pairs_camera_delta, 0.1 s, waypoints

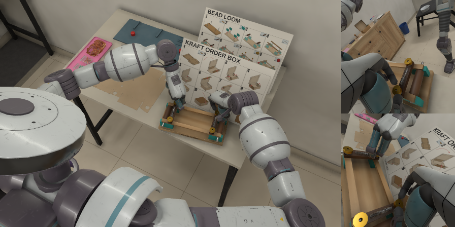R 209 -2 1379, 5 53 85, -43 -75 50, 11, tips 24 37 132, 27 82 134, 9 55 81. L 25 -50 1419, 5 52 85, -44 -75 49, 14, tips 24 -35 133, 26 -84 135, 9 -54 83. Base. Camera 2068, -5 -53 -85

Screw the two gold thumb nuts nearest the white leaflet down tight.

R: position x=-1 y=-11 z=-19 rotation rx=-0.5 ry=-5.7 rz=-9.3 grip=+4 thumb thumb_x=+0 thumb_y=-3 thumb_z=+1 index index_x=+0 index_y=+0 index_z=+0 middle middle_x=+0 middle_y=+0 middle_z=+8 | L: position x=-1 y=-8 z=-13 rotation rx=-0.7 ry=-8.4 rz=-13.3 grip=+2 thumb thumb_x=+0 thumb_y=+1 thumb_z=+0 index index_x=+0 index_y=+0 index_z=+1 middle middle_x=+0 middle_y=+0 middle_z=+9 | base forward=-1 left=+0 turn_left=+0.0
